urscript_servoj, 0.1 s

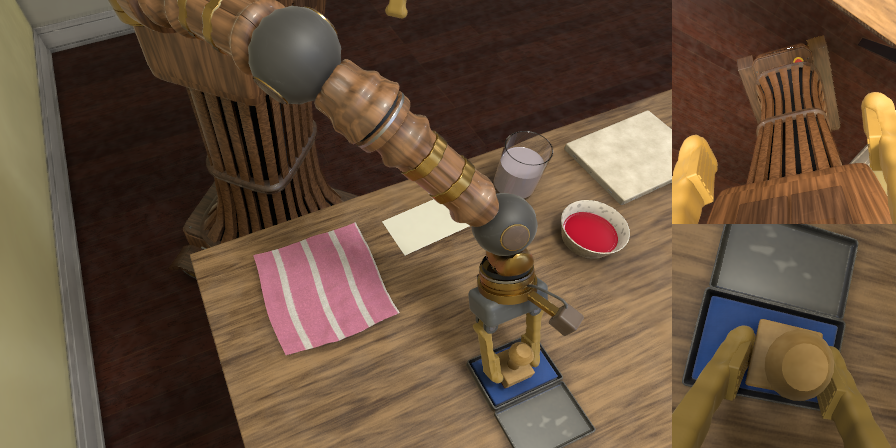R joints 104 25 22 57 107 39 -104, 656 -443 43, 34 -36 -87, -71 -70 1, 41. L joints 121 6 85 96 120 86 -93, 361 -51 294, 0 0 -100, 0 -100 0, 100. Torso joints 330. Camera 546 -746 709, -24 52 -82, 92 38 -3
servoj([1.8155, 0.4416, 0.3875, 0.9874, 1.8748, 0.6750, -1.8196]) # right
rq_move(151) # right
servoj([2.1151, 0.1109, 1.4883, 1.6685, 2.0915, 1.5096, -1.6230]) # left
rq_move(0) # left
set_torso([0.330])

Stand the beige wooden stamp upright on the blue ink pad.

servoj([1.7943, 0.4410, 0.3917, 0.9679, 1.8741, 0.6666, -1.8242]) # right
rq_move(167) # right
